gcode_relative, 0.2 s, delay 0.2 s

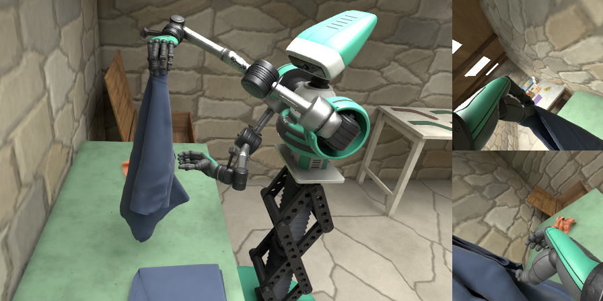R 470 26 1127, 100 -2 -5, -2 -100 0, 57, tips 15 11 124, 21 83 126, 4 83 126, -13 84 122, -28 85 109. L 570 88 1467, 9 59 -81, -35 -74 -58, 0, tips 16 -37 126, 21 -51 126, 7 -49 126, -12 -47 122, -28 -49 109. Base. Camera 566 1079 1750, -21 -86 -47, -98 18 11

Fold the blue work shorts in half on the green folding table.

T1 G91 G1 X0.0 Y0.0 Z0.0 A0.0 B0.0 C0.0 S57.6
